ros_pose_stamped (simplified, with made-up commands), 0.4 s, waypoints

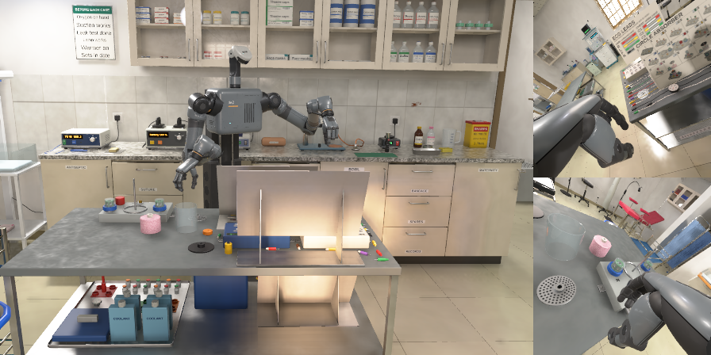R 370 -431 112, 0 0 -100, 8 -100 0, 46, tips 17 16 123, 26 78 125, 6 78 125, -13 40 66. L 519 289 290, 1 0 -100, -95 30 0, 12, tips 17 -27 123, 25 -66 125, 6 -44 75, -13 -40 67. Base. Camera 2256 -1206 656, -82 53 -24, 54 84 2
right_pose: {position: {x: 0.3702, y: -0.4307, z: 0.1120}, orientation: {x: -0.999, y: -0.042, z: 0.001, w: 0.000}}
right_gripper: {position: 0.0458}
right_thumb: {thumb_x: 0.0165, thumb_y: 0.0156, thumb_z: 0.1232}
right_index: {index_x: 0.0264, index_y: 0.0781, index_z: 0.1248}
right_middle: {middle_x: 0.0056, middle_y: 0.0777, middle_z: 0.1247}
right_ring: {ring_x: -0.0131, ring_y: 0.0400, ring_z: 0.0663}
left_pose: {position: {x: 0.5186, y: 0.2894, z: 0.2903}, orientation: {x: -0.592, y: 0.806, z: -0.001, w: 0.003}}
left_gripper: {position: 0.0120}
left_thumb: {thumb_x: 0.0170, thumb_y: -0.0267, thumb_z: 0.1233}
left_index: {index_x: 0.0253, index_y: -0.0663, index_z: 0.1250}
left_middle: {middle_x: 0.0056, middle_y: -0.0441, middle_z: 0.0745}
left_ring: {ring_x: -0.0131, ring_y: -0.0400, ring_z: 0.0666}
base: {forward: 0.0000, left: 0.0000, turn_left: 0.000}

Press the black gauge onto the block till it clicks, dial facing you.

right_pose: {position: {x: 0.3703, y: -0.4310, z: 0.1121}, orientation: {x: -0.999, y: -0.043, z: 0.001, w: 0.000}}
right_gripper: {position: 0.0457}
right_thumb: {thumb_x: 0.0160, thumb_y: 0.0153, thumb_z: 0.1232}
right_index: {index_x: 0.0262, index_y: 0.0780, index_z: 0.1248}
right_middle: {middle_x: 0.0056, middle_y: 0.0785, middle_z: 0.1240}
right_ring: {ring_x: -0.0133, ring_y: 0.0400, ring_z: 0.0664}
left_pose: {position: {x: 0.5184, y: 0.2890, z: 0.2906}, orientation: {x: -0.592, y: 0.806, z: -0.001, w: 0.003}}
left_gripper: {position: 0.0122}
left_thumb: {thumb_x: 0.0171, thumb_y: -0.0265, thumb_z: 0.1233}
left_index: {index_x: 0.0255, index_y: -0.0663, index_z: 0.1250}
left_middle: {middle_x: 0.0056, middle_y: -0.0438, middle_z: 0.0741}
left_ring: {ring_x: -0.0133, ring_y: -0.0400, ring_z: 0.0660}
base: {forward: -0.0002, left: 0.0000, turn_left: 0.194}
